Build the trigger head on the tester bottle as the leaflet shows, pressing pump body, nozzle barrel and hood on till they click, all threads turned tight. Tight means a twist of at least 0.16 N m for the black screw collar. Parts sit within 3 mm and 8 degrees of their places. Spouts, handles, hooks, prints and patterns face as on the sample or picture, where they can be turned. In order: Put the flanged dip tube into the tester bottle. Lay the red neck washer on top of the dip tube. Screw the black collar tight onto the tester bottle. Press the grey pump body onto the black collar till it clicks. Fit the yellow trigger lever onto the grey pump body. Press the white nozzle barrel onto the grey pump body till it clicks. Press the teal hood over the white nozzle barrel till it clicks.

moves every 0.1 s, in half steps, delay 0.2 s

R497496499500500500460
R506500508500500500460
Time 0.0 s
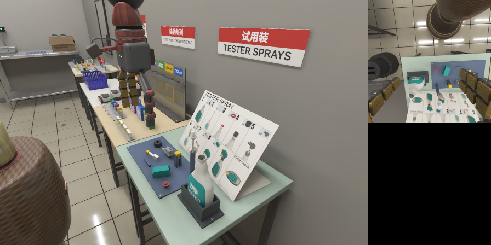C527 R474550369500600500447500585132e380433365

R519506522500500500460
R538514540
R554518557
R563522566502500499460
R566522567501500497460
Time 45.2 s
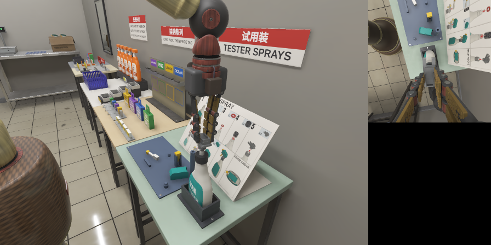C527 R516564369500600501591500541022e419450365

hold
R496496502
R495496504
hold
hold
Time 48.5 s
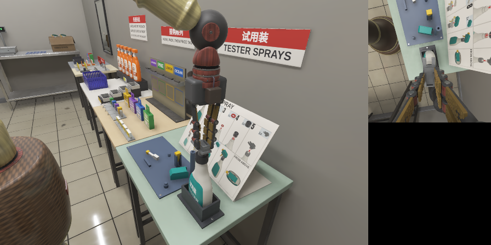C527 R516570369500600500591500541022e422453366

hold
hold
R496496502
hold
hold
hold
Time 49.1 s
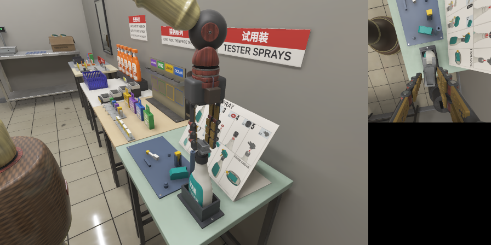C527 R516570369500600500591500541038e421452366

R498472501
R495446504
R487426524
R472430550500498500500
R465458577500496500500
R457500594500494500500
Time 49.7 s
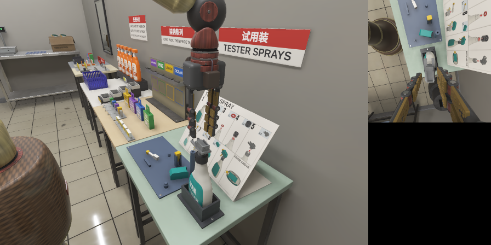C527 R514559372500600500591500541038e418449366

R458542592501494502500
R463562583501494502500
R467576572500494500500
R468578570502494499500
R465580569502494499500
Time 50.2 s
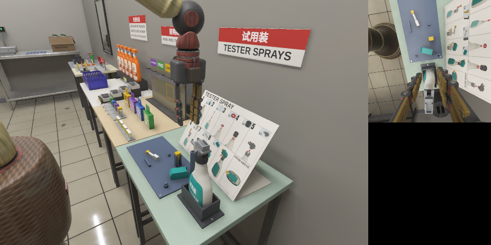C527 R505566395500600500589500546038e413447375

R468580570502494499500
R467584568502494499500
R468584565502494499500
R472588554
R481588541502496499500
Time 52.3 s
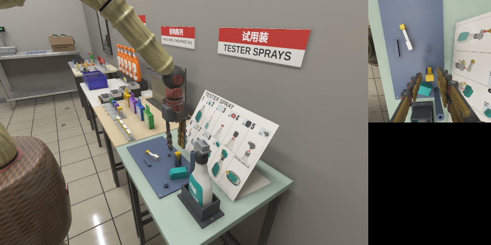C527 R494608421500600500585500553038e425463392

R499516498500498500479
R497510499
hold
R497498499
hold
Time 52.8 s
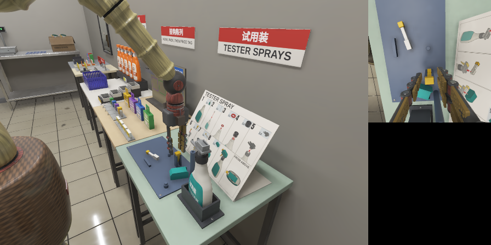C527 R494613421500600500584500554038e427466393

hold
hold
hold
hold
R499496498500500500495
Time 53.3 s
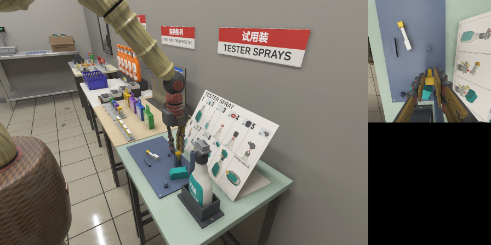C527 R494613421500600500584500554022e427466393

R499494498
R497476499
R497454499
R497432499
R498418496
R501406493
R506400484
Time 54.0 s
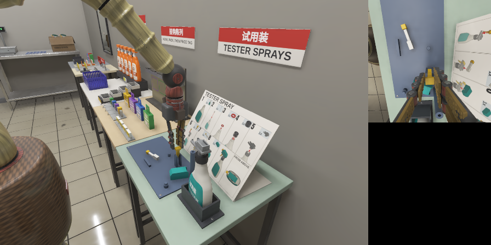C527 R494605421500600500584500554022e423461392

R511404466501504502500
R519412450501506502500
R526424436498508501500
R530432427498508501500
R531438422498508501500
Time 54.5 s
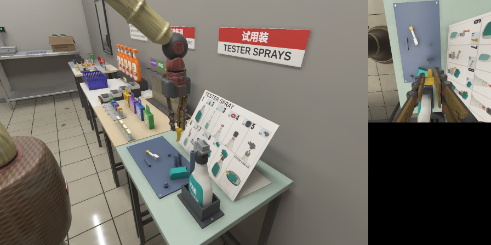C527 R496580415500600501585499552022e414451385

R531436422500508500500
R531436422499508498500
R531438422497508499500
R528440426498506501500
R525448434498506501500
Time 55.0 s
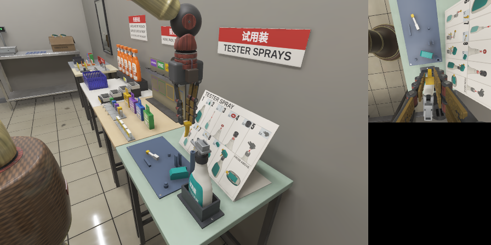C527 R505563395500600501589499546022e412446375

R519468454
R508490474499504498500
R500500491
hold
hold
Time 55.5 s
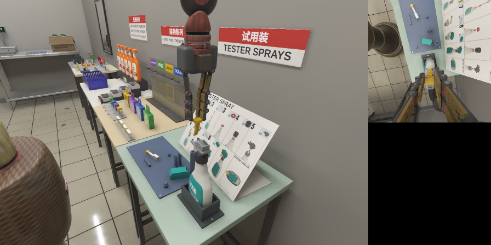C527 R511554380500600501591500541022e413446369

hold
hold
R494496501
hold
hold
hold
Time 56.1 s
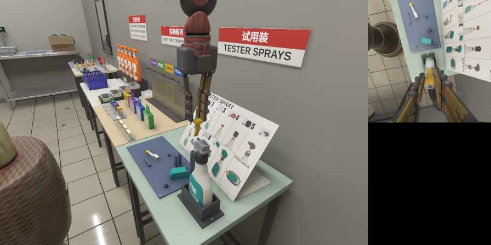C527 R511554379500600501591500541022e412446369

hold
R498508501
R498522501
R498532501
R498536501500500500500
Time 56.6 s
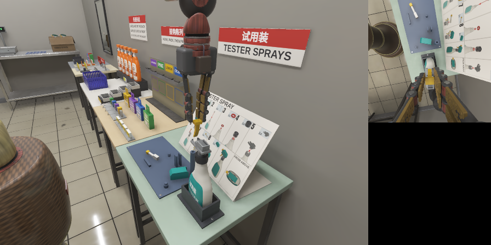C527 R511555380500600501591500541022e413446369

R496540502
R496542502
R496534500
R496526500
R496512500
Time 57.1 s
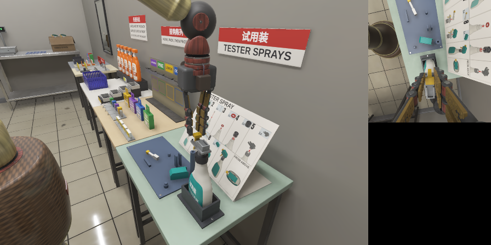C527 R511567380500600500591500541022e417449370

hold
R498496501
hold
hold
hold
R496496500500500500512
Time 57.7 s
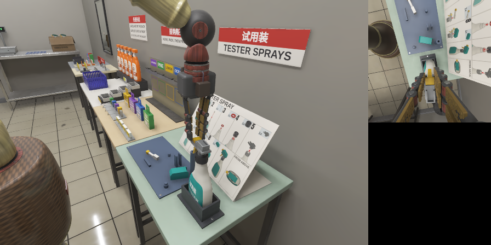C527 R511569380500600501591500541022e418450370

hold
hold
R498496501
hold
hold
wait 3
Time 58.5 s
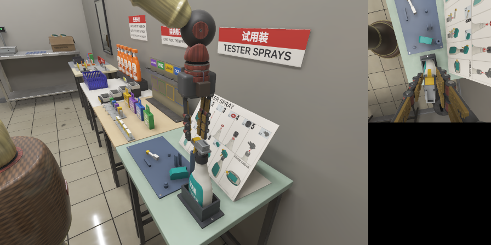C527 R511569380500600501591500541034e418450370

hold
R496472502
R494448505
R479438522500496500500
R460452542500492500500
R447488562500488500500
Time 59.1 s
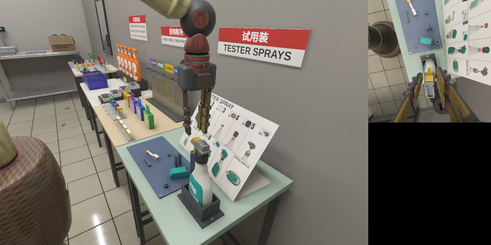C527 R510563380500600501591500541034e416448370

R438528572500484500500
R439560569498484501500
R447572563500484500500
R448578561501484502500
R448576559503484501500
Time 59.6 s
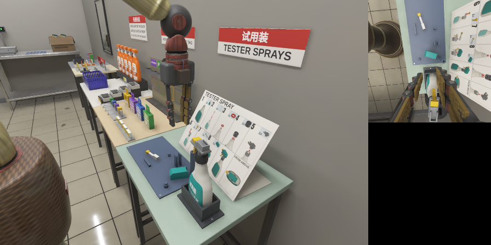C527 R497568397500600499585500552034e408445375

R448574559502486499500
R448574559502486499500
R448576559502484499500
R448578559502484499500
R449576558500484500500
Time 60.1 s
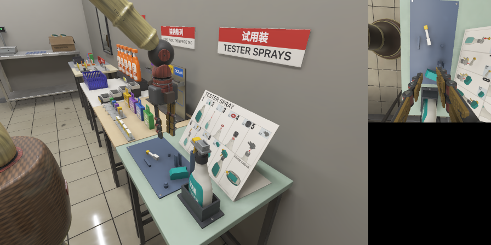C527 R483589414500600500577500564034e409449384

R451578557501486502500
R460584547503488501500
R469586534502490499500
R481568517
R494544505
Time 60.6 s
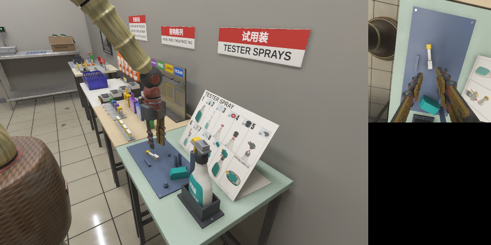C527 R471612428500600499568501573034e414458396

R499520498
hold
hold
hold
hold
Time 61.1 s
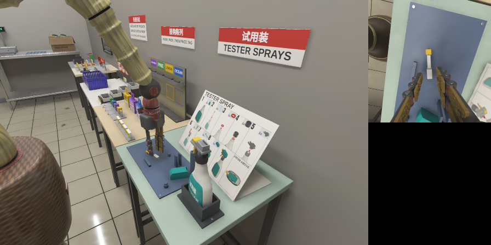C527 R470621430500600500567500574034e418464400

hold
R500496496
R502496495
hold
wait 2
R499510498
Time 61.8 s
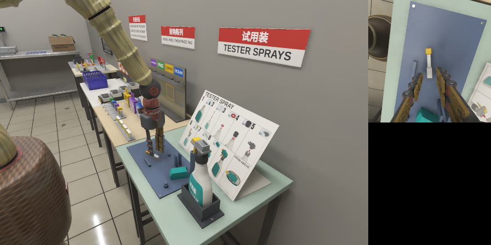C527 R470621430500600500567500574034e418464400

R497520499
R497524499
R500518500502500499466
R498510496
R498504496
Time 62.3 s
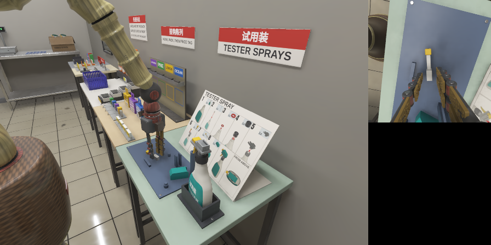C527 R470625430500600500567500574034e420467401

hold
hold
R499496498
hold
hold
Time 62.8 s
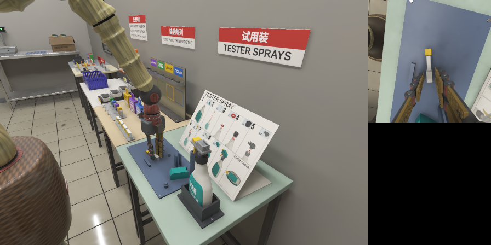C527 R470626430500600500567500574023e421468401

hold
R499474498
R500450496
R507422486500502500500
R515406476500504500500
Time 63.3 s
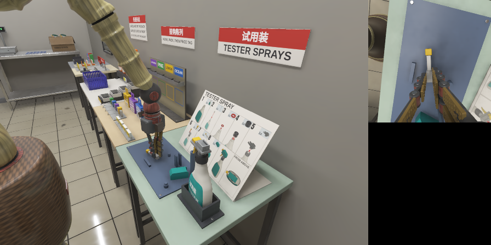C527 R471623430500600500567500574013e420467401

R528404461498508501500
R537416446498510501500
R546424437498512501500
R551428433498514501500
R551430433497514499500
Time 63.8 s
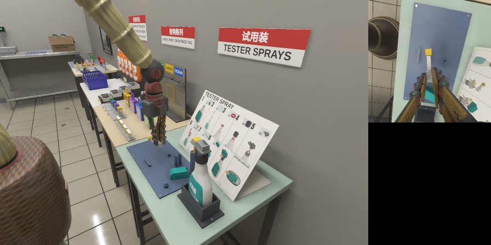C527 R477601421500600500571500570013e412455391

R548432432497512499500
R548432432499512498500
R549432434499514498500
R549430434497514499500
R547432435497514499500
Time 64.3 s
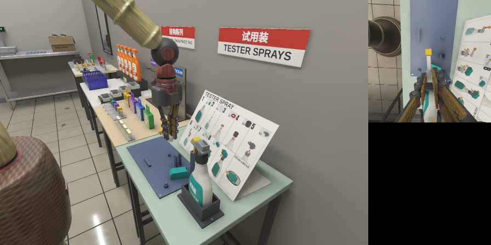C527 R490583403501600500579499561013e410449380

R547432435497514499500
R546432433497512499500
R548434432497512499500
R550440431499514498500
R551458429499514498500
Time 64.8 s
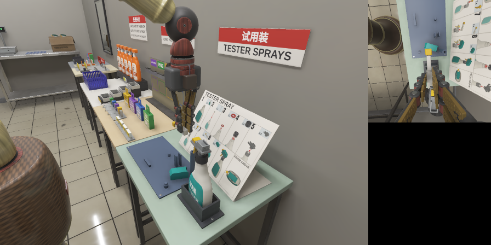C527 R504566385501600499586500550013e410446373

R548480432497512499500
R535502451497508499500
R519510474
R503506492
R496498500
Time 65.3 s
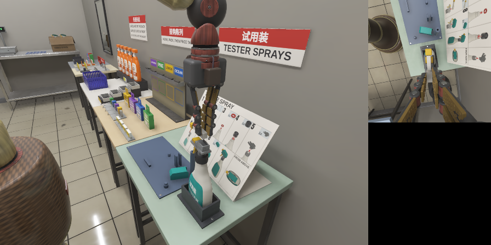C527 R516560368501600498591500541013e417449366

hold
hold
hold
hold
R496496502
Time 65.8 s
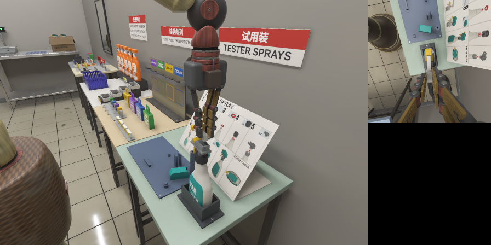C527 R516561368502600497591500541013e418449366

R495496502
R495496502
hold
hold
R498506501
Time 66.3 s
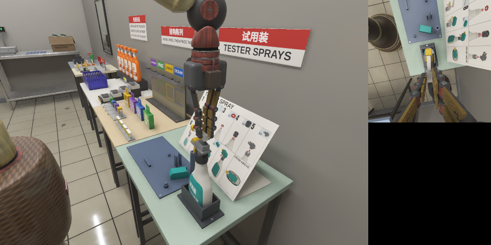C527 R516561368502600497591499541013e418449366

R498516501
R498522501501500502500
R496518502
R496510502
R494510501500500500500
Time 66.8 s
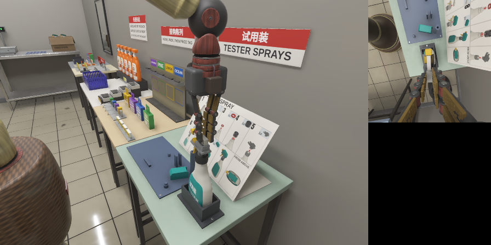C527 R517564368501600498591500541013e419451366

hold
hold
R496502500
R494494501
R496486500
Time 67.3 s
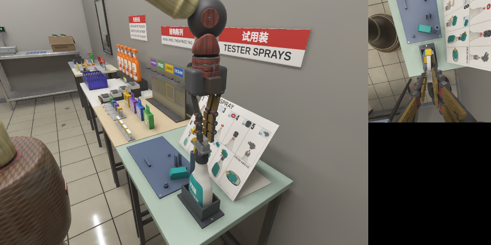C527 R516564368502600498591499541013e420451366

R496478500
hold
hold
R496496502
hold
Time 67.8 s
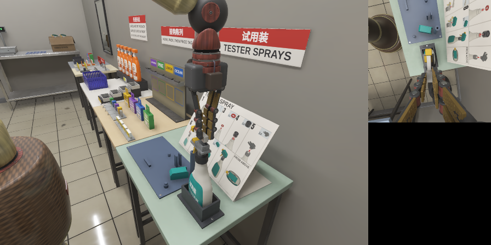C527 R516562368501600498591500541013e418450366

hold
hold
R496494500
hold
hold
hold
